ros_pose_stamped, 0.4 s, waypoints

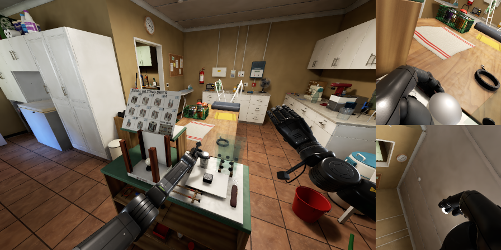R 609 -243 407, 98 -16 -7, 16 67 72, 96, tips 15 -12 123, 21 106 124, 4 106 125, -13 107 122, -28 104 102. L 770 62 85, 55 -64 -53, -76 -65 0, 50, tips 15 -10 125, 24 -75 125, 6 -75 125, -10 -42 56, -22 -42 51. Base. Head 12 24. Camera 84 18 605, 89 19 -41, 21 -98 0
right_pose: {position: {x: 0.6093, y: -0.2429, z: 0.4071}, orientation: {x: 0.342, y: 0.645, z: 0.218, w: 0.647}}
right_gripper: {position: 0.0960}
right_thumb: {thumb_x: 0.0150, thumb_y: -0.0121, thumb_z: 0.1231}
right_index: {index_x: 0.0211, index_y: 0.1057, index_z: 0.1242}
right_middle: {middle_x: 0.0040, middle_y: 0.1064, middle_z: 0.1253}
right_ring: {ring_x: -0.0125, ring_y: 0.1068, ring_z: 0.1216}
right_little: {little_x: -0.0281, little_y: 0.1044, little_z: 0.1022}
left_pose: {position: {x: 0.7699, y: 0.0620, z: 0.0853}, orientation: {x: 0.793, y: -0.367, z: 0.442, w: 0.202}}
left_gripper: {position: 0.0503}
left_thumb: {thumb_x: 0.0154, thumb_y: -0.0098, thumb_z: 0.1246}
left_index: {index_x: 0.0235, index_y: -0.0754, index_z: 0.1253}
left_middle: {middle_x: 0.0063, middle_y: -0.0748, middle_z: 0.1253}
left_ring: {ring_x: -0.0101, ring_y: -0.0423, ring_z: 0.0562}
left_little: {little_x: -0.0220, little_y: -0.0423, little_z: 0.0509}
base: {forward: 0.0000, left: 0.0000, turn_left: 0.000}
head: {pan: 0.214, tilt: 0.416}

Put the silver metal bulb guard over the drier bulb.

right_pose: {position: {x: 0.6093, y: -0.2430, z: 0.4072}, orientation: {x: 0.341, y: 0.645, z: 0.218, w: 0.647}}
right_thumb: {thumb_x: 0.0149, thumb_y: -0.0120, thumb_z: 0.1231}
right_index: {index_x: 0.0211, index_y: 0.1056, index_z: 0.1243}
right_middle: {middle_x: 0.0039, middle_y: 0.1063, middle_z: 0.1253}
right_ring: {ring_x: -0.0126, ring_y: 0.1067, ring_z: 0.1216}
right_little: {little_x: -0.0282, little_y: 0.1043, little_z: 0.1022}
left_pose: {position: {x: 0.7616, y: 0.0688, z: 0.1522}, orientation: {x: 0.792, y: -0.369, z: 0.439, w: 0.207}}
left_gripper: {position: 0.0359}
left_thumb: {thumb_x: 0.0162, thumb_y: -0.0288, thumb_z: 0.1226}
left_index: {index_x: 0.0227, index_y: -0.0663, index_z: 0.1244}
left_middle: {middle_x: 0.0061, middle_y: -0.0645, middle_z: 0.1224}
left_ring: {ring_x: -0.0102, ring_y: -0.0425, ring_z: 0.0561}
left_little: {little_x: -0.0217, little_y: -0.0424, little_z: 0.0508}
base: {forward: 0.0000, left: 0.0001, turn_left: 0.000}
